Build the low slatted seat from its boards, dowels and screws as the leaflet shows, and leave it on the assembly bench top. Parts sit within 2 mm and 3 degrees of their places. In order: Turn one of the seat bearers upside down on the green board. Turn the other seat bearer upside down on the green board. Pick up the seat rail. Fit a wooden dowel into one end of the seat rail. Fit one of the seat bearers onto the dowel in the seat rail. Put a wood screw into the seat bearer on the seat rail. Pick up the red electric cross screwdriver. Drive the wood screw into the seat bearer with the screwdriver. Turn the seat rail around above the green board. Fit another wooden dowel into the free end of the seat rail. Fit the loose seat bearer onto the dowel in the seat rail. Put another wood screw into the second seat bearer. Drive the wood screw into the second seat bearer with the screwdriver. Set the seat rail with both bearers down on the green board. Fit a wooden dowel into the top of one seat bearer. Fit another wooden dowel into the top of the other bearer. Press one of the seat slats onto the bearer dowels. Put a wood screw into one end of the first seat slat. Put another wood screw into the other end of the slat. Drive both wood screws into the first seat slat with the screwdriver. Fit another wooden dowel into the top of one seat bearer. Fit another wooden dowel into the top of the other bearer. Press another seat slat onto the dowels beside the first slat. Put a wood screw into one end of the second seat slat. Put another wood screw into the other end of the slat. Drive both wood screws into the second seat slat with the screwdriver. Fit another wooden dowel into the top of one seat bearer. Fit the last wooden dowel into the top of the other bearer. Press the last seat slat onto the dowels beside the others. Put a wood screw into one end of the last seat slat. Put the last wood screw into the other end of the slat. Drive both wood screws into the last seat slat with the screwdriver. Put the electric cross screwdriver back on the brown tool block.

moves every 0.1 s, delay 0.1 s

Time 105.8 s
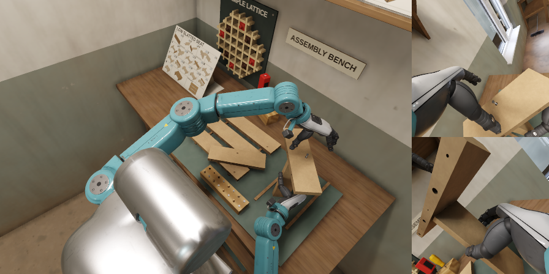C550 R578692363506500600600500494059t515509624i524583625m507583625e540721251 L583651366511599499401511505096t515513623i523396625m506394625e486626374

hold
hold
hold
hold
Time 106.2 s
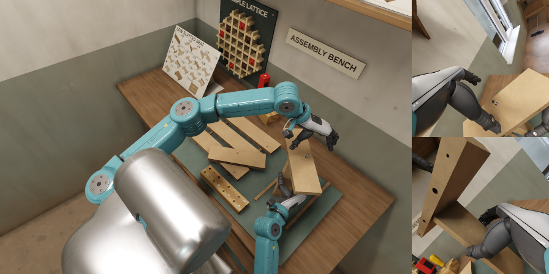C550 R578692363506500600600500494059t515509624i524583625m507583625e540721251 L583651366511599499401511505096t515513623i523396625m506394625e486626374

hold
hold
hold
hold
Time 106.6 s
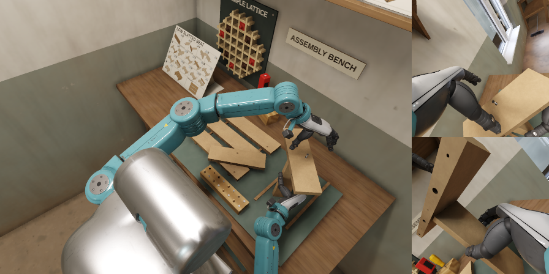C550 R578692363506500600600500494059t515509624i524583625m507583625e540721251 L583651366511599499401511505096t515513623i523396625m506394625e486626374

hold
hold
hold
hold
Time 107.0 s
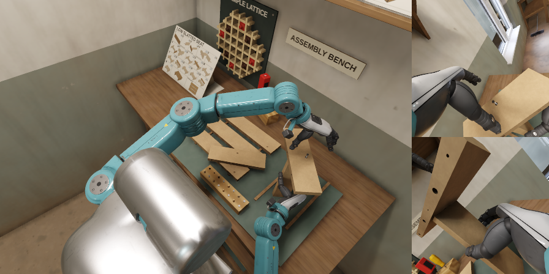C550 R578692363506500600600500494059t515509624i524583625m507583625e540721251 L583651366511599499401511505096t515513623i523396625m506394625e486626374

hold
hold
hold
hold
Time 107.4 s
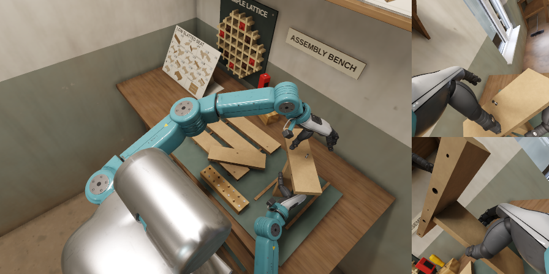C550 R578692363506500600600500494059t515509624i524583625m507583625e540721251 L583651366511599499401511505096t515513623i523396625m506394625e486626374

hold
hold
hold
hold
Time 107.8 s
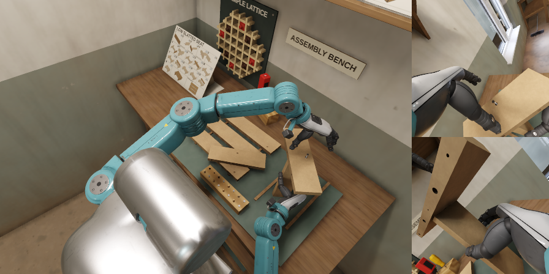C550 R578692363506500600600500494059t515509624i524583625m507583625e540721251 L583651366511599499401511505096t515513623i523396625m506394625e486626374

hold
hold
hold
hold
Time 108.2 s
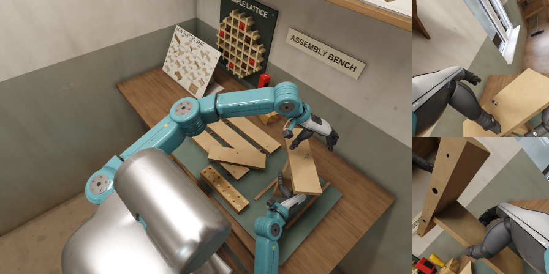C550 R578692363506500600600500494059t515509624i524583625m507583625e540721251 L583651366511599499401511505096t515513623i523396625m506394625e486626374

hold
hold
hold
hold
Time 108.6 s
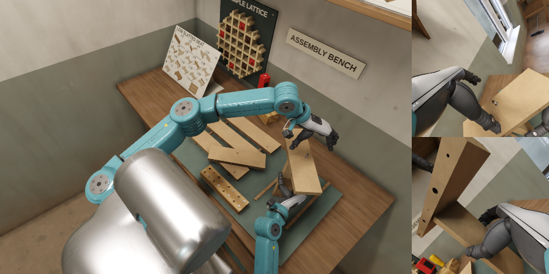C550 R578692363506500600600500494059t515509624i524583625m507583625e540721251 L583651366511599499401511505096t515513623i523396625m506394625e486626374

hold
hold
hold
hold
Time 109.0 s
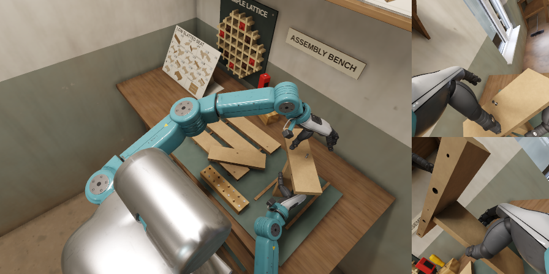C550 R578692363506500600600500494059t515509624i524583625m507583625e540721251 L583651366511599499401511505096t515513623i523396625m506394625e486626374

hold
hold
hold
hold
